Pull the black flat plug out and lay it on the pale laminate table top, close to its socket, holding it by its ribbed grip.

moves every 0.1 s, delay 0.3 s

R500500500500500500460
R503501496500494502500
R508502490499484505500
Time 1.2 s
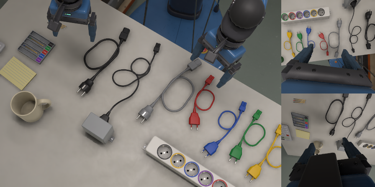C572 R454736372494598481599503485094e485706453 L546734344478595476437505577094e590706426

R513505483498473509500
R518509479498464512500
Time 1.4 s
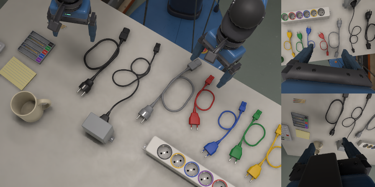C572 R454736372494598481599504486093e485706453 L546734344478595476437505577094e590706426

R521513477499460515500
R521515477499459516500
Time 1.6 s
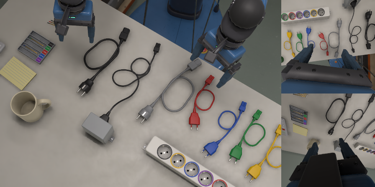C572 R456736369492597479600509502065e486706453 L546734344478595476437505577094e590706426

R520517479500459517500
R519518480501459518500
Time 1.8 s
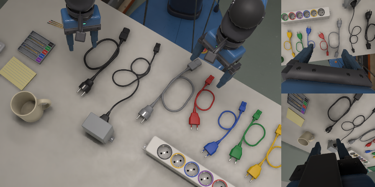C572 R461739364489596475593519530054e487706452 L546734344478595476437505577094e590706426

R519519480502459519500
R519520479502460519500
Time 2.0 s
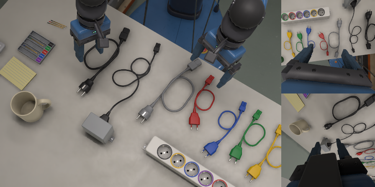C572 R465743359485594471576530557054e489706452 L546734344478595476437505577094e590706426

R518521479503461520500
R516521480503462521500
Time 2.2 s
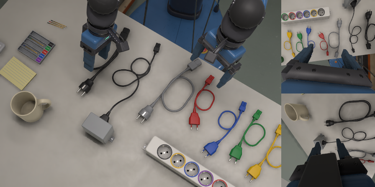C572 R469747354481593467550538578054e490706452 L546734344478595476437505577094e590706426

R514522481504462522500
R512524480505463523500
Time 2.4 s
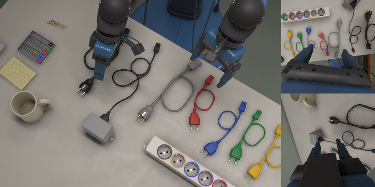C572 R473752349478590463518541589054e491706451 L546734344478595476437505577094e590706426

R510523479506464524500
R507523480507465524500
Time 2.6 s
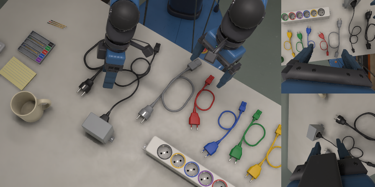C572 R477756345475587459484538591054e492705450 L546734344478595476437505577094e590706426

R502520482506471520500
R498515486505478516500
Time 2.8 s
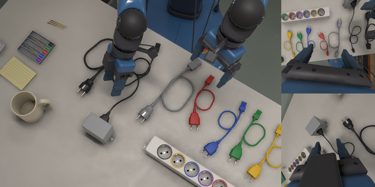C572 R479762340471584455453529584054e493705447 L546734344478595476437505577094e590706426

R497509491503486511500
R498505496501492506500
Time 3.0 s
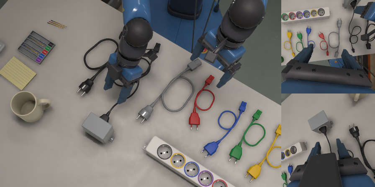C572 R481767336468582452429514570054e494703444 L546734344478595476437505577094e590706426

R499502499
hold
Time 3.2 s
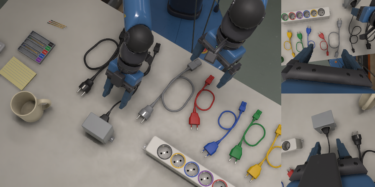C572 R480770333467580450419503559054e495702440 L546734344478595476437505577094e590706426

R499499500500500500500
hold
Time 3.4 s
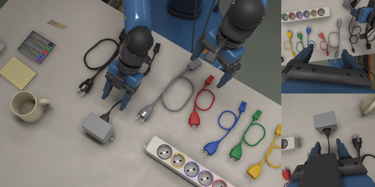C572 R480771332466579449416500555054e495702439 L546734344478595476437505577094e590706426

R500500501500500500491
R497506496500501500500
R493514489
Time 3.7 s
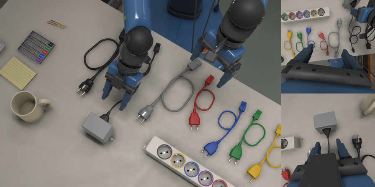C572 R480771332466579449416500555054e495702439 L546734344478595476437505577094e590706426

R491516484500501500500
R491515484
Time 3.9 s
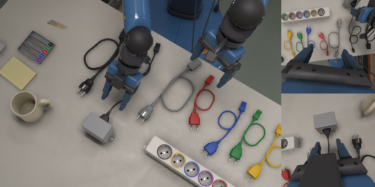C572 R480771332466579449416500555054e495702439 L546734344478595476437505577094e590706426

R491511486
R492507489
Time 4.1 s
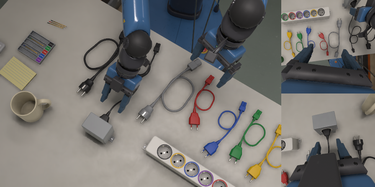C572 R478774330466579449417500555048e494700435 L546734344478595476437505577094e590706426

R494503491
R496501494
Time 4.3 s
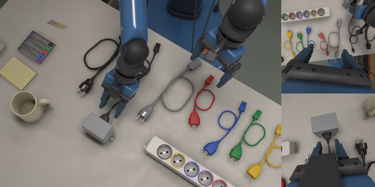C572 R476777326466579449417500556045e494697429 L546734344478595476437505577094e590706426

R497500496
R498500497
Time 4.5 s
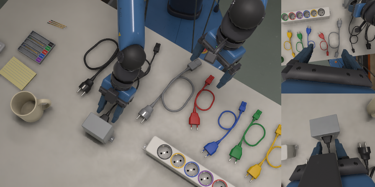C572 R474779324466579449417500556045e493695424 L546734344478595476437505577094e590706426

hold
R498500497
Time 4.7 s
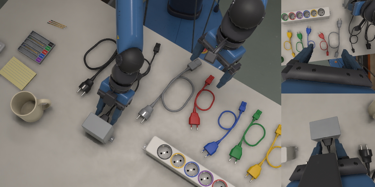C572 R473780322466579449417500556045e493693421 L546734344478595476437505577094e590706426

hold
R498500497500500500460
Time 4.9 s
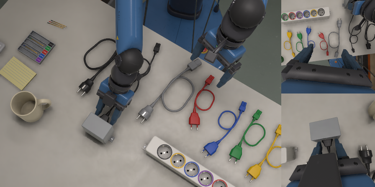C572 R473780322466579449417500556045e493692420 L546734344478595476437505577094e590706426

R498500497500500500460
R498500497500501500460
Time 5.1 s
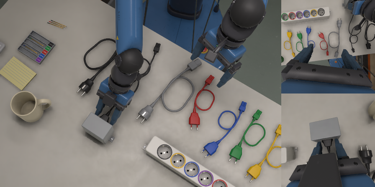C572 R473780322466579449417500556044e493692420 L546734344478595476437505577094e590706426

hold
R497500498500501500461
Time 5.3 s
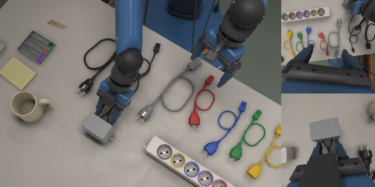C572 R473780322466579449417500555044e493692420 L546734344478595476437505577094e590706426

hold
hold
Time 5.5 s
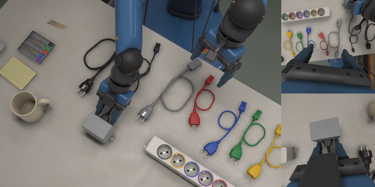C572 R473780322466579449417500555038e493692420 L546734344478595476437505577094e590706426

hold
hold
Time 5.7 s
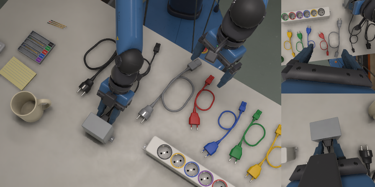C572 R473780322466579449417500556034e493692420 L546734344478595476437505577094e590706426

hold
R499499500
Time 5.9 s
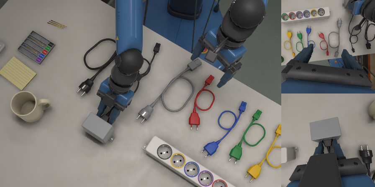C572 R473780322466579449417500556034e493692420 L546734344478595476437505577094e590706426

R501499503
R504500507
R507500512
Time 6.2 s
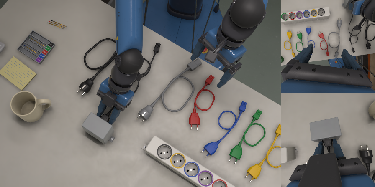C572 R473780322466579449417500555034e493692420 L546734344478595476437505577094e590706426

R510500518
R513500522
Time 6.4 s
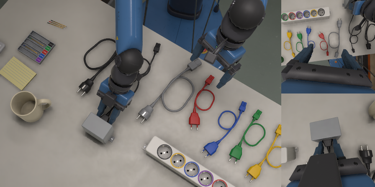C572 R473780322466579449417500556034e493693421 L546734343478595477437504577094e590706426

R513499521
R512499517
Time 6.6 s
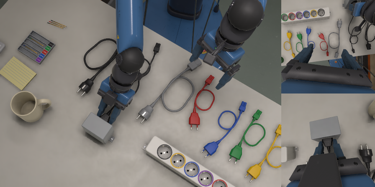C572 R474780323466579449417500556034e493694423 L545735343478595477437504577094e589706426

R509501513
R506501509
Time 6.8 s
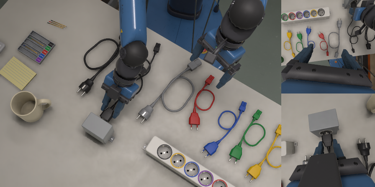C572 R477780328466579449417500556034e494697429 L546734344478595476437505577094e589706426

hold
hold
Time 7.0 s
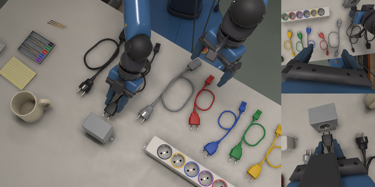C572 R480779332466579449417500556033e495700434 L546734344478595476437505577094e590706427

hold
hold
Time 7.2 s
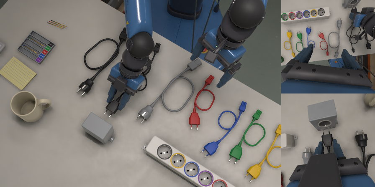C572 R481780334466579449417500556033e495701436 L546734344478595476437505577094e590706426

hold
R501503502502500499500
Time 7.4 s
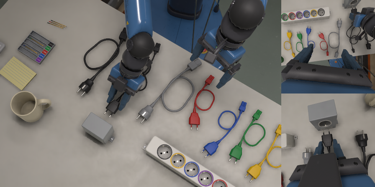C572 R481780333466579449417500556033e495701437 L546734344478595476437504577094e590706426

R502507504505500497500
R503511504508500495500
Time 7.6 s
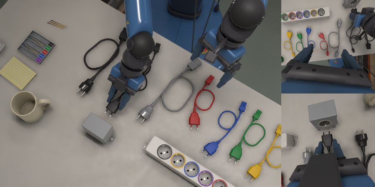C572 R481779334466579449417500556033e495701437 L546734344478595476437505577094e590706426

R502512502509500494500
R502512502509500493500
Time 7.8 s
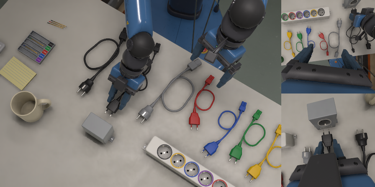C572 R481781334467581451417500556033e495701436 L546734344478595476437505577094e590706426

R501512502509500494500
R501509502507500495500
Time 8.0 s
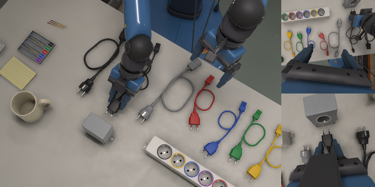C572 R482783335470585456417500556033e495700434 L546734344478595476437505577094e590706426

R501505501505500496500
R500503501
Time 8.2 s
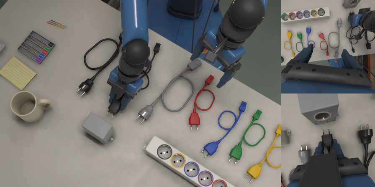C572 R482786336475589462417500556033e494698430 L546734344478595476437505577094e590706426

hold
hold
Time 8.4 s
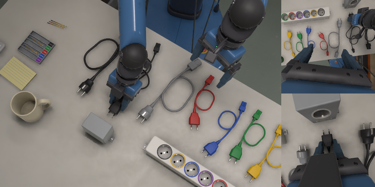C572 R482788336478592467417500556033e494696426 L546734344478595476437505577094e590706426

hold
R500499501500500500518
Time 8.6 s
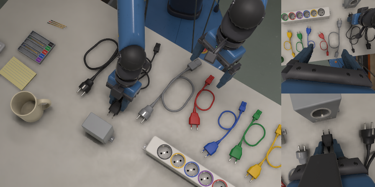C572 R482789336479592468417500556033e493695424 L546734344478595476437505577094e590706426

hold
R500500500
hold
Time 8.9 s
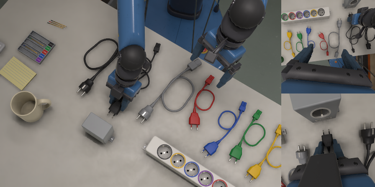C572 R482788336479592468417500556033e493695424 L546734344478595476437505577094e590706426

hold
hold
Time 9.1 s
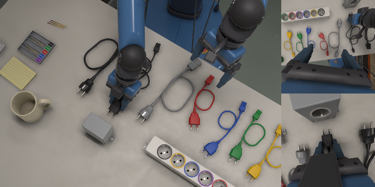C572 R482788336479592468417500556035e493695425 L546734344478595476437505577094e590706426

R500498500
R501491501499500501500
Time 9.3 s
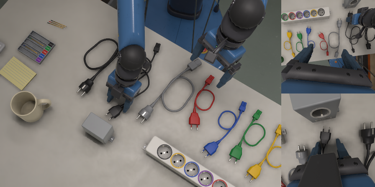C572 R482788336479592468417500556051e493695425 L546734344478595476437505577094e590706426

R502482502497500502518
R504470506494500504500
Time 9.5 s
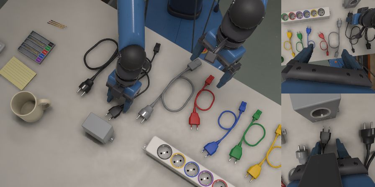C572 R482788336479592468417500556051e493695425 L546734344478595476437505577094e590706426

R506461510491500506540
R508457514490500507540
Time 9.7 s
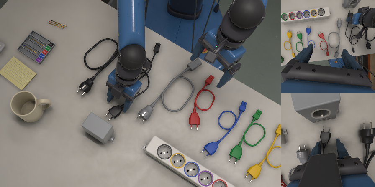C572 R482787336478592467417500556051e494696426 L546734344478595476437505577094e590706426

R509457515490500507540
R509466514492500506540
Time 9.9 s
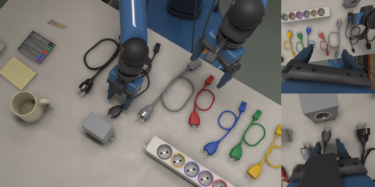C572 R483781337476590464417500556051e494700433 L546734344478595477437504577094e590706426

R508476512494500504537
R505488506496500502500
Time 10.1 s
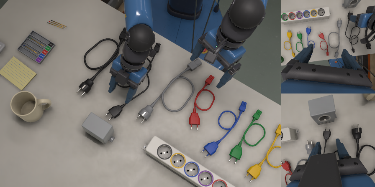C572 R485771340471586457417500556051e495703443 L546734344478595476437504577094e590706426

hold
R500500500
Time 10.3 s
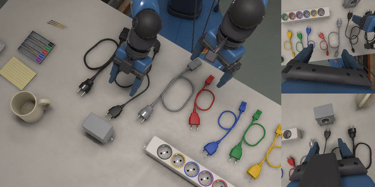C572 R487763343468581452417500556071e495705450 L546734344478595476437505577094e590706426

hold
hold
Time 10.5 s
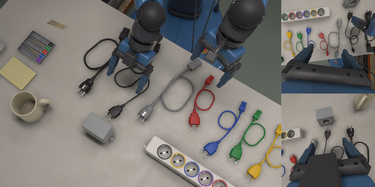C572 R488760345466579449417501556094e495706454 L546734344478595476437505577094e590706426

hold
hold
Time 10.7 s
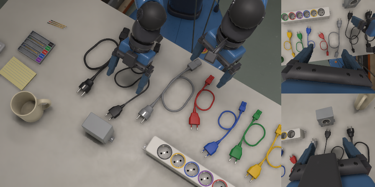C572 R488760345466579449417501556094e495706454 L546734344478595476437505577094e590706426

hold
hold
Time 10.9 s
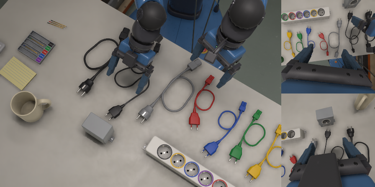C572 R488760345466579449417501556094e495706454 L546734344478595476437505577094e590706426

hold
hold
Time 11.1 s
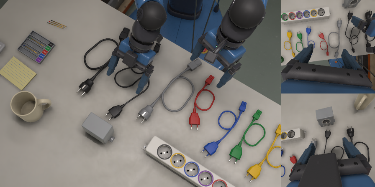C572 R488760345466579449417500556094e495706454 L546734344478595476437505577094e590706426

hold
hold
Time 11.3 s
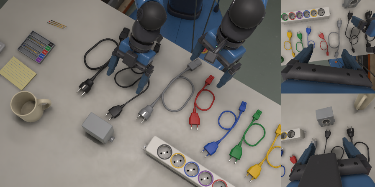C572 R488760345466579449417500556094e495706454 L546734344478595476437505577094e590706426

hold
hold
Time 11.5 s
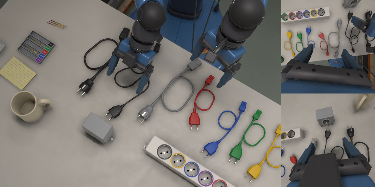C572 R488760345466579449417500556094e495706454 L546734344478595476437505577094e590706426

done
